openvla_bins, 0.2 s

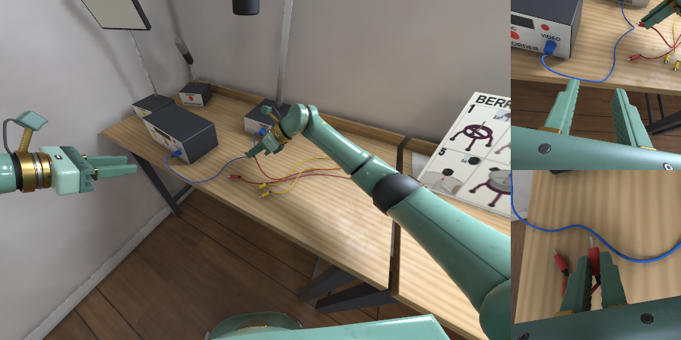R -14 -60 610, -70 40 59, 34 -53 77, 11. L -308 -12 408, 50 -10 86, 80 45 -41, 36. Base. Head -5 48. Camera 479, 0 -67 -74

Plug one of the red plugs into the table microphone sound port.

145 117 129 116 139 152 0 128 128 128 128 128 128 83 128 128 128 128 128
